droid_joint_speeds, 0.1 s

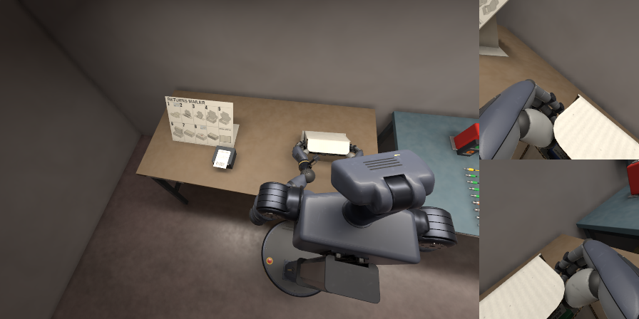R joints -3 16 -33 107 -52 -47 137, 539 -118 958, 78 47 -41, 56 -82 12, 7, tips 14 34 124, 20 59 126, 4 52 126, -13 54 120, -28 51 110. L joints -1 13 -40 105 -60 -59 143, 527 97 958, 83 -37 -41, -45 -89 -11, 3, tips 14 -36 124, 22 -57 126, 4 -51 125, -12 -55 120, -26 -48 109. Torso joints 823. Base. Camera -135 226 2022, 42 18 -89, 21 -97 -10

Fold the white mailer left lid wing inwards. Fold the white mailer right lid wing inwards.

[-0.01, 0.00, 0.00, 0.02, 0.01, -0.01, -0.01, 0.91, 0.001, -0.026, 0.002, 0.000, 0.025, -0.002, -0.001, 0.023, 0.000, 0.000, 0.028, 0.000, 0.001, 0.018, 0.000, 0.00, 0.00, 0.00, 0.00, 0.00, 0.00, 0.00, 1.00, 0.000, 0.000, 0.000, -0.004, 0.017, -0.005, 0.000, 0.000, 0.000, 0.000, 0.000, 0.000, -0.014, -0.010, 0.007, 0.000, 0.000, 0.000, 0.00]
